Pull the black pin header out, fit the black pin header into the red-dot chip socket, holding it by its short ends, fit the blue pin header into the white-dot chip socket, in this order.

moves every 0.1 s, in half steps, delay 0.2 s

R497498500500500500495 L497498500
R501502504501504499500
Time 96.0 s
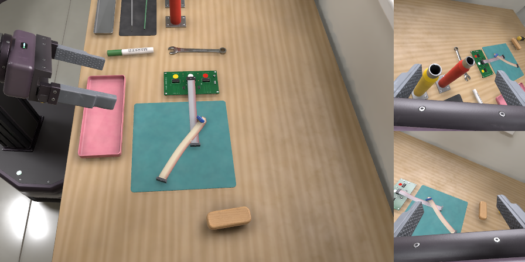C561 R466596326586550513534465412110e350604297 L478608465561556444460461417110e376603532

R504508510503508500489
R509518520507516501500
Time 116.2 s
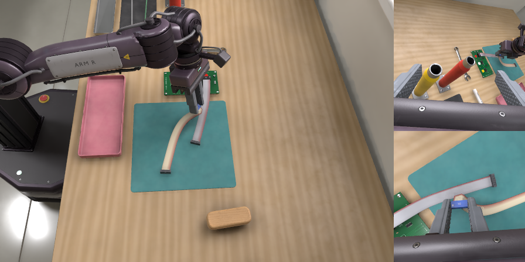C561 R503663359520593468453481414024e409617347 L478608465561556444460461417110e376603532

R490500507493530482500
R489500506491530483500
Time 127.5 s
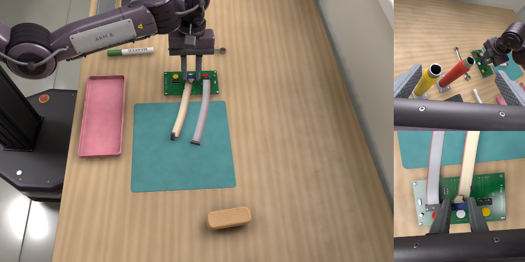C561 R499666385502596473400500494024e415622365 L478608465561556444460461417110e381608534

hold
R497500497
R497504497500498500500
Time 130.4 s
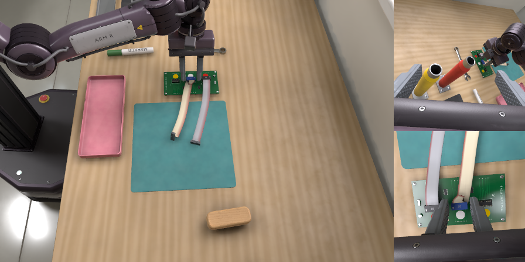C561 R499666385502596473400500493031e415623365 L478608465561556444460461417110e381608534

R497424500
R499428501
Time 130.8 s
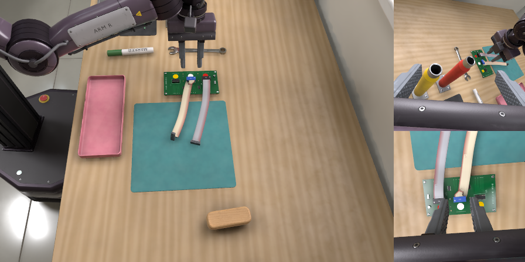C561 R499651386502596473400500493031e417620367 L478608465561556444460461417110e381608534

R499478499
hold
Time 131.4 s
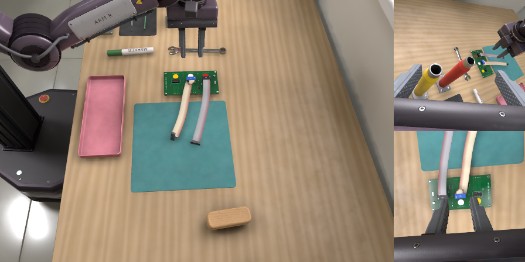C561 R499645386502596473400500493031e418619367 L478608465561556444460461417110e381608534

hold
hold
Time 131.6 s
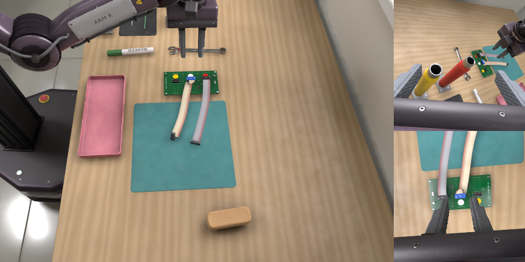C561 R499645386502596473400500493031e418619367 L478608465561556444460461417110e381608534

hold
hold
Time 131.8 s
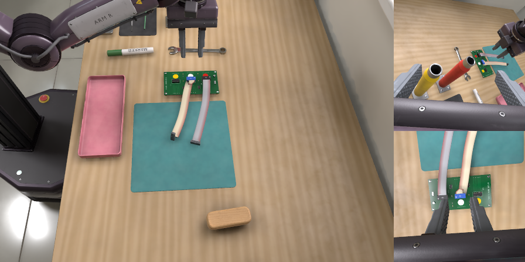C561 R499645386502596473400500493031e418619367 L478608465561556444460461417110e381608534

hold
hold
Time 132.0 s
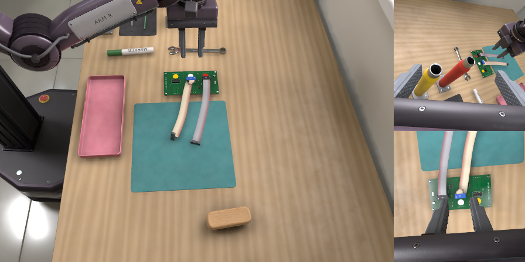C561 R499645386502596473400500493031e418619367 L478608465561556444460461417110e381608534

done
